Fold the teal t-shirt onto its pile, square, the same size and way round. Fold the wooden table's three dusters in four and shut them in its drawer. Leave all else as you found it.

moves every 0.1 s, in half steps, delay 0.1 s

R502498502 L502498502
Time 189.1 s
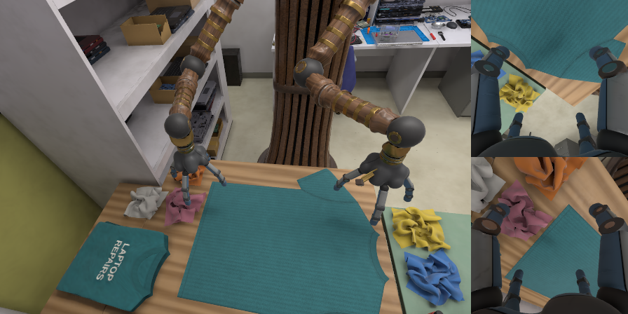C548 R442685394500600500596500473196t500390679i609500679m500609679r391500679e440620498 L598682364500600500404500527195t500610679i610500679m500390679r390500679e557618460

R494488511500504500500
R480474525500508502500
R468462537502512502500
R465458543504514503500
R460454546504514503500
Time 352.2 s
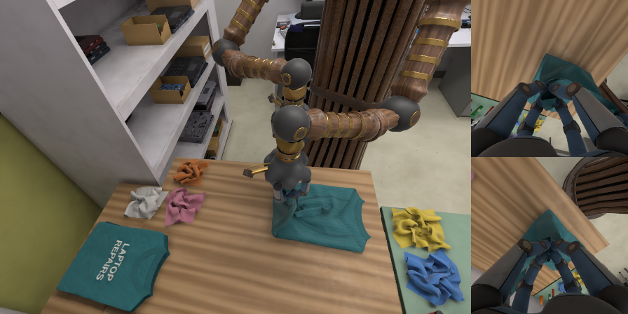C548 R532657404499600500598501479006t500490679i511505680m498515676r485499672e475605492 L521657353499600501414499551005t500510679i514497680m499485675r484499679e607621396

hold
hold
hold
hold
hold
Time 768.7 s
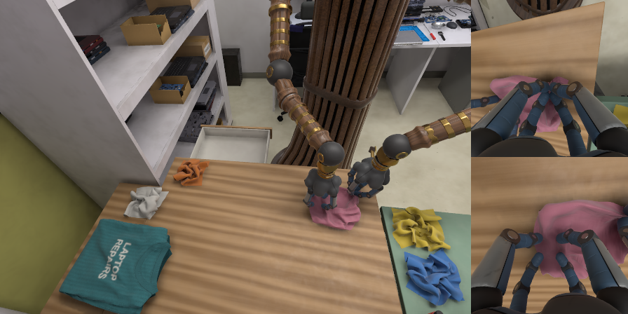C548 R562720382500600500551500414046t500467679i532500679m500533679r467500679e531627480 L601718390478597507587516546007t500512679i513500679m498485680r487500678e696583388

hold
hold
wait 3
L499500504
hold
hold
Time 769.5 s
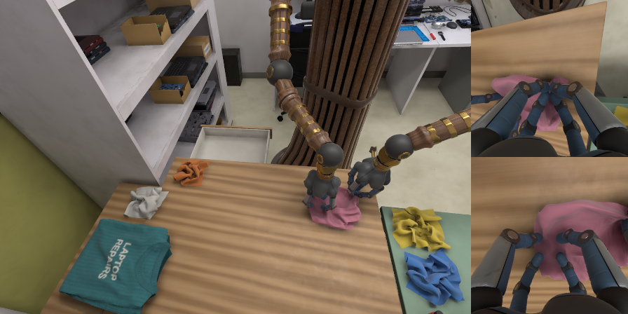C548 R562721382500600500551500414046t500467679i532500679m500533679r467500679e531627480 L601718390477597507587517547007t500512679i513500679m498485680r487500678e697583389

hold
R502500502
R502502502
R500502502
R499504504
R499506504
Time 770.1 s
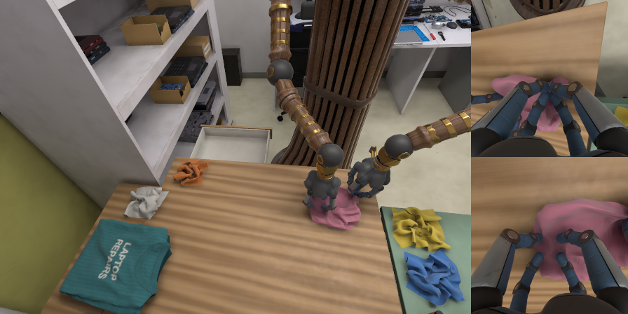C548 R562721382500600500551500414046t500468679i532500679m500533679r468500679e532627480 L601718390477597507587517547007t500512679i513500679m498485680r487500678e697583389

hold
R499504504r499500500
Rt500499500
Ri501499500
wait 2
Rt500504500i496500500m500495500r504500500
hold
Rt500504500i496500500m500495500r504500500
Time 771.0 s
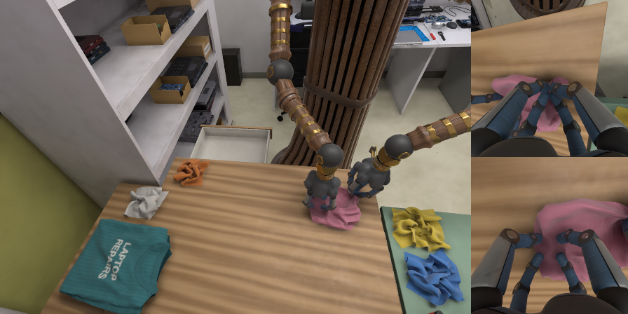C548 R562722382500600500551500414044t500468679i532500679m500532679r468500679e532626479 L601718390477597507587517547007t500512679i513500679m498485680r487500678e697583389

Rt500504500i496500500m500495500r504500500
Rt500504500i496500500m500495500r504500500
R501504504t500504500i496500500m500495500r504500500
Rt500504501i496500501m500495500r504500501
Rt500503501i496500501m500495500r504500501
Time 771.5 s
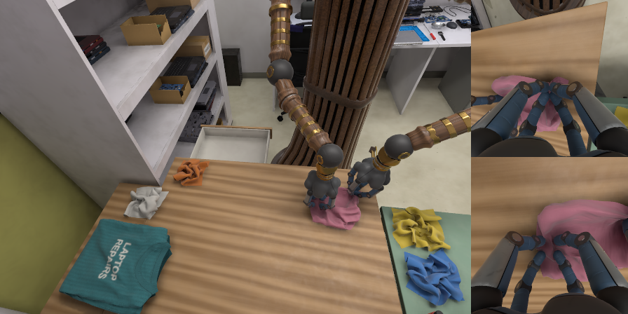C548 R562722382500600500551500414029t500476678i525500678m500524679r475500678e532627479 L601718390477597507587517547007t500512679i513500679m498485680r487500678e697583389

Rt500504500i496500500m500495500r505500500
Rt500505500i495500500m499494500r506500500
Rt500505500i495500500m499494500r506500500
Rt500504500i495500500m499494499r506500499
Rt500505500i494500500m499493499r501501499
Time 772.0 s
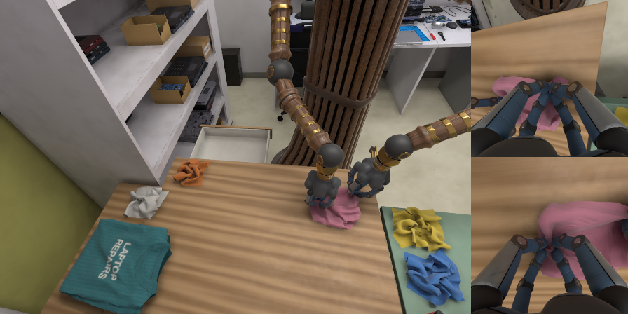C548 R562721382500600500551500414016t500483679i519500679m501518680r480499680e532626479 L601718390477597507587517547007t500512679i513500679m498485680r487500678e697583389

Rt500505500i494500499m499493499
Rt500505500i499500499
Rt500506500m500498499
Rt500504497i492500496m501493496r506500497
R499506504t500509494i483500492m500484491r515500493
